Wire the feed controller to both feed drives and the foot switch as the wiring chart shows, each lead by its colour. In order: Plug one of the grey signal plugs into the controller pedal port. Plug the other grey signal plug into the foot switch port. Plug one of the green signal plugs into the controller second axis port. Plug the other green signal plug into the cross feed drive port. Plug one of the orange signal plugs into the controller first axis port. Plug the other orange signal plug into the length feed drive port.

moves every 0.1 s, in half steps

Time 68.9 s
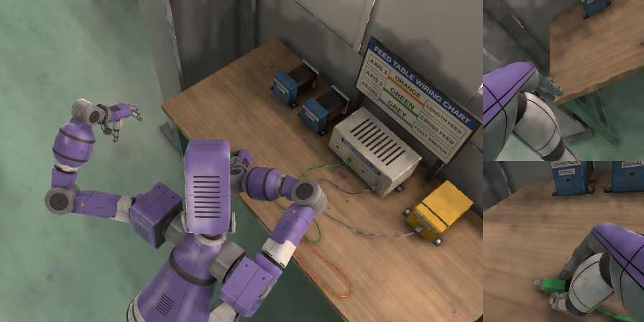C561 R485886471454572552574500567009t516530624i515564625m506544574r490540566e548823395 L393835471500600500438500422096t515512623i521394624m504394625r487393622e350830401

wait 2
Rt499501501i500497500
Rt499504500i500495500
hold
Rt499505500i500494500
Rt499505500i501494500
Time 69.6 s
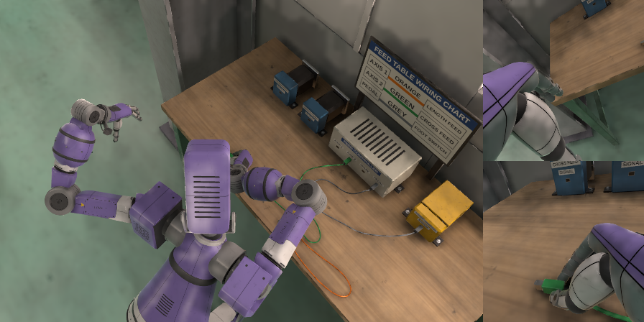C561 R486886471454572552574500567004t516533625i516559626m506544574r490540566e548823395 L393835471500600500438500422096t515512623i521394624m504394625r487393622e350830401

Rt500503499i501496499
Rt500511496i502489495m500500498r500500498
Rt501518493i503482492m500500497r500500497
R500498502i503483493
R500482500500502502500t500515495i502486495m500500497r500500497
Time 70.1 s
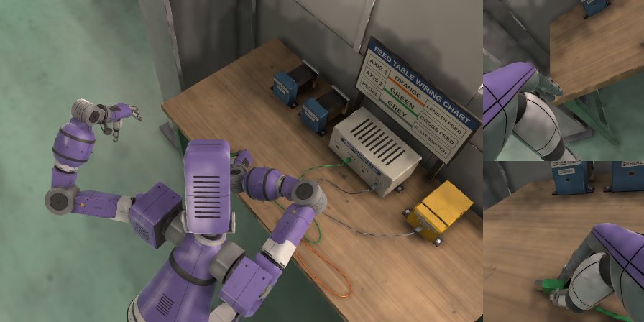C561 R486886471454572552575500567002t516534624i516558625m506544571r490540563e548823395 L393835472500600500438500422096t515512623i521394624m504394625r487393622e350830401

R500462500502504504500t499509497i501492497m500500497r500500497
R506438502503510512500t500508498i501493498m500500497
R514426505501516520500m500500497r500500497e515466477
R527438510502524532500m500500497e524488476
R539464513505530542500i501492497m500500497r500501497e535518478
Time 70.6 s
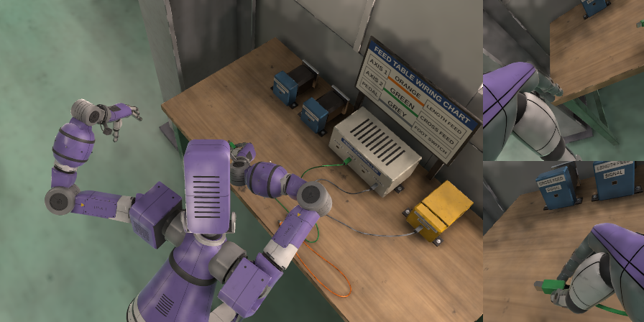C561 R489871473449562560582513555002t515534624i516559626m506544567r490541559e551818391 L393835471500600500438500422096t515512623i521394624m504394625r487393622e350830401

R547486517505534548500t501509497i501491497m500500497e537540482
R549496521505536550500t502508497i501492497m500500497r500501498e533542484
R549500521505538550500t502510497i502490497r500501498
R549500519505538550500t502512496i502488496m500501498
R549500519505536550500t501514496i502486495r500501499
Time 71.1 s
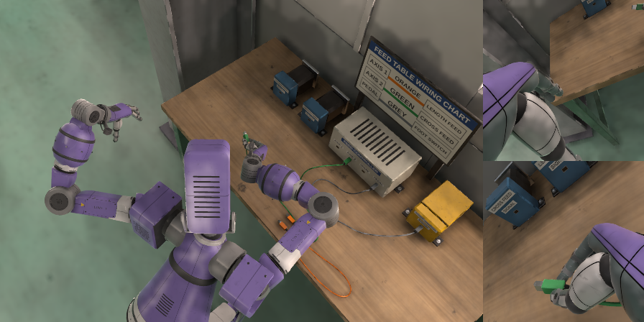C561 R502869479451535579582549529002t516534624i516558625m506545563r490542556e559829386 L393835472500600500438500422096t515512623i521394624m504394625r487393622e350830401

R545500519505534548500t502515495i502484494
R545500519505536548500t502517494i503483493
R545500519505536548500t502518493i503482492
R545498519505536548500t502516494i503484493
R543498521505536548500t502518494i503482493e504530496
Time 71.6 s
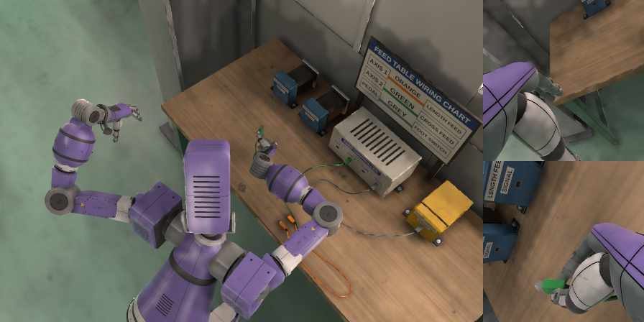C561 R515868484469513594559580509002t516535624i516558625m506545563r490543556e563841384 L393834472500600500438500422096t515512623i521394624m504394625r487393622e350830401

R543498521505536548500
R543498521505534548500
R543498519505534546500t502515495i503484494
R541496519505534546500t502513496i502486495
R537496520505532542500t502511497i502488496
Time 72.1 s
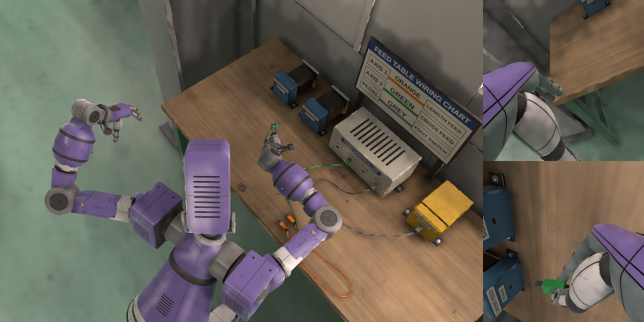C561 R527866490497501600521598500002t516535624i516558625m506545563r490543556e563848383 L393835472500600500438500422096t515512623i521394624m504394625r487393622e350830401

R531498518504528536500t501507498i501492498
R525498514504522530500
R519498509501516522500i501492497
R512498505501510512500
hold
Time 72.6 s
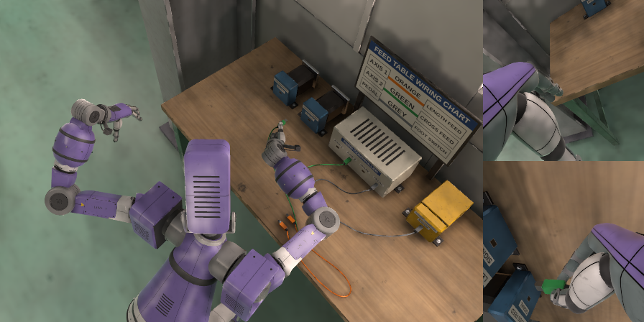C561 R533866493512500599501600500003t516534624i516559625m507545563r490543556e561852384 L393835472500600500438500422096t515512623i521394624m504394625r487393622e350830401

R500500500
hold
B500501500
B501504500
B502509500
B504516500
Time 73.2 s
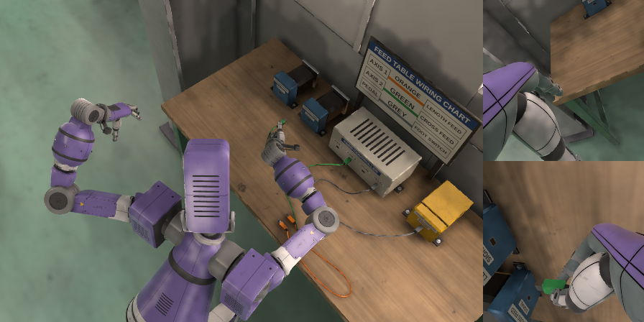C561 R532866494512500599501600500003t516534624i516559625m507545563r490543556e560852386 L392834473500600500438500422096t515512623i521394624m504394625r487393622e349830402

B505523500
B507528500
B508532501
B508534501
B508535500
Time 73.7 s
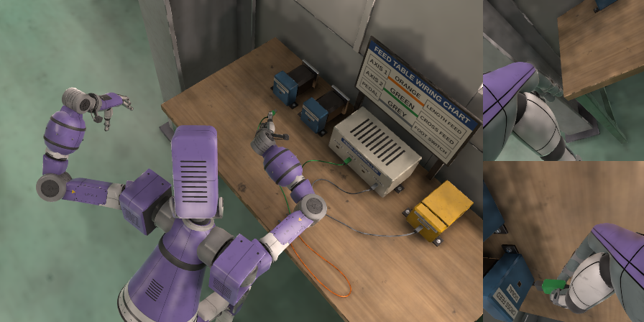C561 R524866505512500599501600500003t516534624i516559625m507545563r490543556e551852398 L383835483500600500438500422096t515512623i521394624m504394625r487393622e340830414

B508535500
B508533500
B507530500
B506526500
B505520500
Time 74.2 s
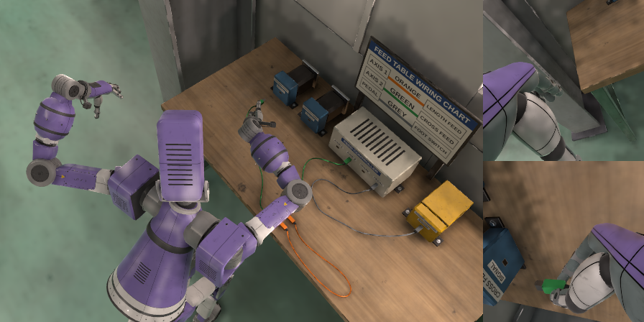C561 R513866519512500599501600500003t516534624i516559625m507545563r490543556e540852411 L373835497500600500438500422096t515512623i521394624m504394625r487393622e329830427

B503513500
R504500498500500502500 B501507500
hold
hold
R500500500
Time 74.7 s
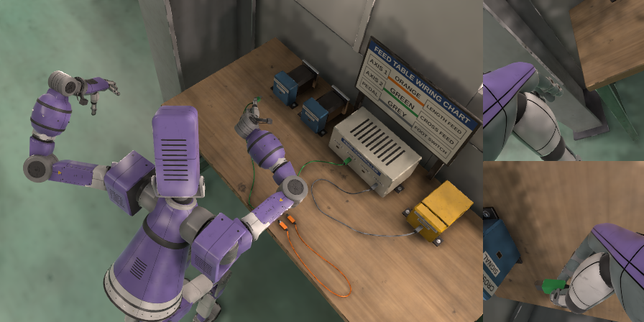C561 R509866522512500599500600500003t516534624i516559625m507545563r490543556e538852414 L369835501500600500438500422096t515512623i521394624m504394625r487393622e327830430

hold
hold
hold
hold
R513506509
R525514518
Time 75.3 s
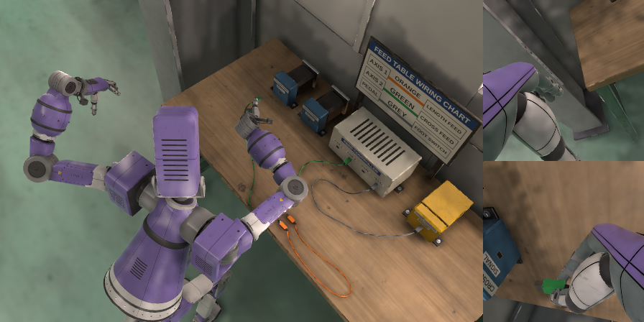C561 R510866523512500599500600500003t516534624i516559625m507545563r490543556e537852414 L369835501500600500438500422096t515512623i521394624m504394625r487393622e327830430

R540522527
R546526531
R548528533
R546528533t502509497i502490497
R540528529t502511496i502488496
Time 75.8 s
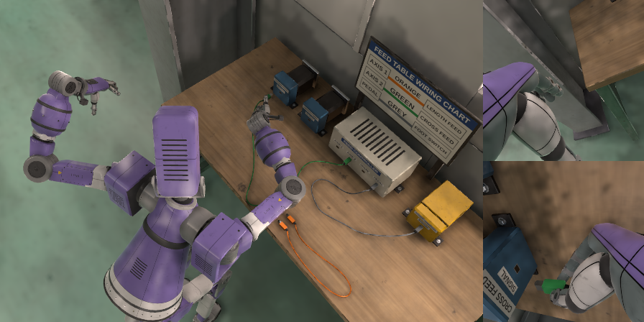C561 R521872530512500599500600500003t516534624i516559625m507545563r490543556e536855415 L369835501500600500438500422096t515512623i521394624m504394625r487393622e327830430

R534526524t502513495i502486495
R523518517t502515495i503484494
R515510511t501509498i502490497
R509506507t501507498i501492497
hold
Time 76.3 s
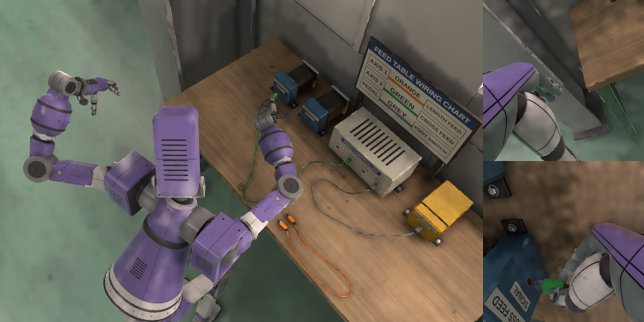C561 R527877535512500599500600500003t517534624i516559625m506545563r490543556e534856417 L369835501500600500438500422096t515512623i521394624m504394625r487393622e327830430

hold
Ri501492498
R502500500
hold
hold
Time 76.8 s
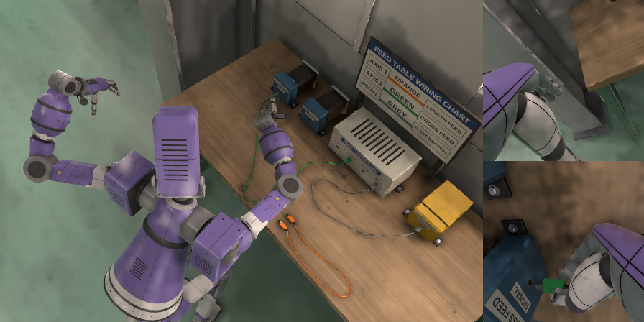C561 R528877536512500599500600500003t517534624i516559626m506545563r490543556e534856417 L369835501500600500438500422096t515512623i521394624m504394625r487393622e327830430

hold
R502498500494504498500
R502498502490506497500
R502498504492504497500
R504500504
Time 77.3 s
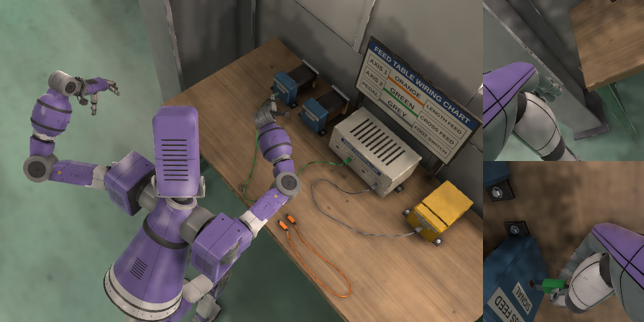C561 R528877536515505599502600495003t517534624i516559626m507545563r490543556e532854419 L369835501500600500438500422096t515512623i521394624m504394625r487393622e327830430

R508500503
R506500504
R504500506
R504500506
R504498504
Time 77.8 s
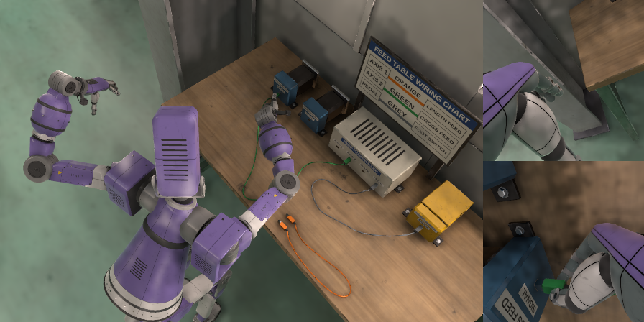C561 R530877537515505599502600495003t517534624i516559626m507545563r490543556e531854420 L369835501500600500438500422096t515512623i521394624m504394625r487393622e327830430

R504498504t500507498
R506498504
R508498505
R508498505t501509497i502489496
R508498505t501511496i502487495
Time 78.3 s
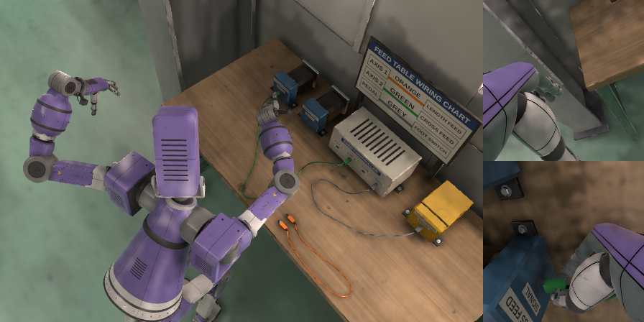C561 R531877538515505599502600495002t515535624i516559625m507545563r490543556e531853420 L369835501500600500438500422096t515512623i521394624m504394625r487393622e327830430

Rt502513496i503485494
Rt502514495i503483494
Rt503516495i503482493
Rt503517494i503481492
R508500503t503520492i504477490
R510498503t504527488i506471486
R512496505t504528487i506470485
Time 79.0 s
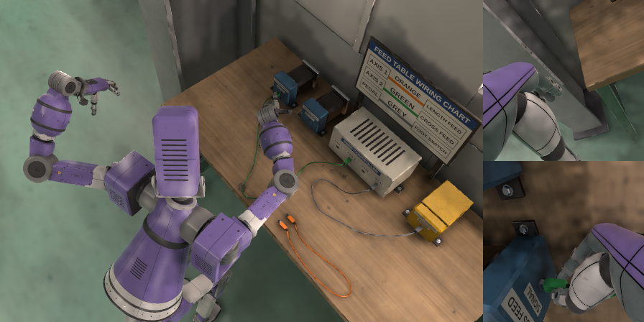C561 R531877538514505599502600495001t516536623i517559625m506545563r490543556e531853421 L369835501500600500438500422096t515512623i521394624m504394625r487393622e327830430

R514494505i505469484
R516492507
R517492509i506470485
R519492511t505527488
R521492511
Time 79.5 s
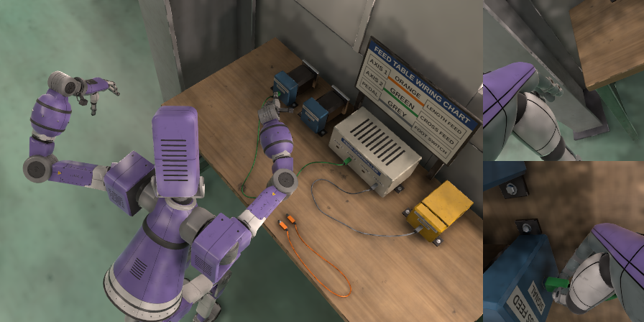C561 R532876539514506599501600494000t514537623i516560625m507545563r490543556e530853421 L369834501500600500438500422096t515512623i521394624m504394625r487393622e327830430

R523492511t504527487
R521494511
hold
hold
hold
